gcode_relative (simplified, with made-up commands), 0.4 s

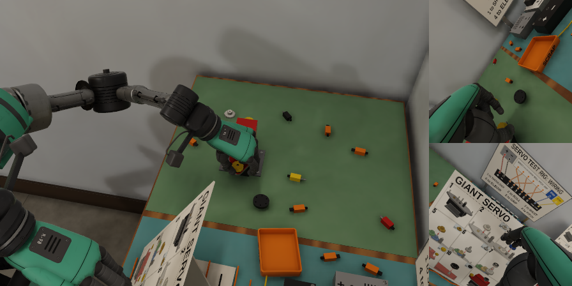R 485 -104 1053, 0 0 -100, 100 0 0, 96, tips 15 -12 123, 21 106 124, 4 106 125, -13 107 122, -28 104 102. L 631 298 870, 10 25 -96, -99 10 -8, 12, tips 22 -27 124, 15 -66 125, 6 -43 74, -10 -40 66, -21 -39 60. Base. Camera 727 -357 1645, -16 67 -72, 98 22 -1

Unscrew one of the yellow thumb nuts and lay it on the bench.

T2 G91 G1 X-23.0 Y-6.1 Z-2.1 A0.0 B0.0 C0.0 S6.3
T2 M100 (thumb) -3.9 9.8 2.4
M100 (base) 0.4 0.0 0.0
